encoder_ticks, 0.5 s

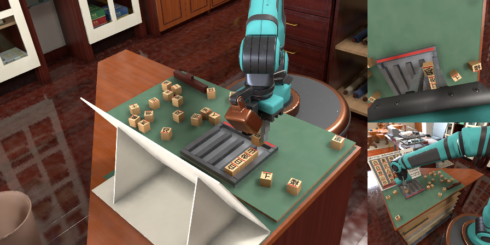R joints -47 9 107 0 64 33, 508 476 793, 0 0 -100, -23 97 0, 25. Camera 1037 1113 1430, -37 -73 -58, -86 51 -9
1516,2150,3266,2048,2772,2426,25

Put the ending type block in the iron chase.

1517,2168,3288,2048,2733,2425,0
